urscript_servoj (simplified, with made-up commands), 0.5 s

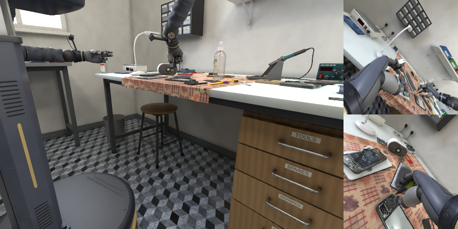R joints 92 37 -134 99 12 -31 101, 582 -157 817, 15 5 -99, 92 35 16, 22, tips 15 29 124, 24 66 125, 6 66 125, -10 41 66, -22 39 59. L joints -17 27 6 103 121 -36 -4, 470 230 904, 29 -96 0, -96 -29 0, 35, tips 15 -22 124, 24 -72 125, 6 -72 125, -10 -40 66, -22 -39 59. Torso joints 704. Base. Camera -283 -670 856, 82 49 -29, 52 -86 0
right: servoj([1.6101, 0.6544, -2.3320, 1.7281, 0.2169, -0.5347, 1.7632])
right: rq_move(195)
right: set_thumb([0.015, 0.029, 0.124])
right: set_index([0.024, 0.066, 0.125])
right: set_middle([0.006, 0.066, 0.125])
right: set_ring([-0.010, 0.041, 0.066])
right: set_little([-0.022, 0.039, 0.059])
left: servoj([-0.2904, 0.4746, 0.1119, 1.7996, 2.1094, -0.6231, -0.0659])
left: rq_move(162)
left: set_thumb([0.015, -0.022, 0.124])
left: set_index([0.024, -0.072, 0.125])
left: set_middle([0.006, -0.072, 0.125])
left: set_ring([-0.010, -0.040, 0.066])
left: set_little([-0.022, -0.039, 0.059])
set_torso([0.704])
set_base([0.000, 0.000, 0.0000])

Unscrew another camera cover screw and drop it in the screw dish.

right: servoj([1.4053, 0.4875, -2.0389, 1.6861, 0.5365, -1.3410, 2.0687])
right: rq_move(194)
right: set_thumb([0.015, 0.028, 0.124])
right: set_middle([0.006, 0.067, 0.125])
right: set_ring([-0.010, 0.040, 0.066])
right: set_little([-0.022, 0.039, 0.060])
left: servoj([-0.2885, 0.4810, 0.1077, 1.8060, 2.1051, -0.6143, -0.0547])
left: rq_move(163)
left: set_thumb([0.016, -0.022, 0.124])
left: set_index([0.024, -0.071, 0.125])
left: set_little([-0.021, -0.039, 0.059])
set_torso([0.701])
set_base([0.000, 0.000, 0.0004])
